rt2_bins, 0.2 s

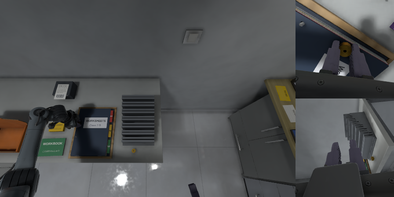R 109 -211 151, 97 25 -3, 0 -10 -99, 20. L 440 448 44, 0 -1 -100, 93 38 0, 22. Base. Head 0 66. Camera 220 0 922, 41 0 -91, 0 -100 0

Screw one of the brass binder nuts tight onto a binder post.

0 128 128 128 128 128 128 201 128 128 128 129 128 43 254 128 128 128 128 128
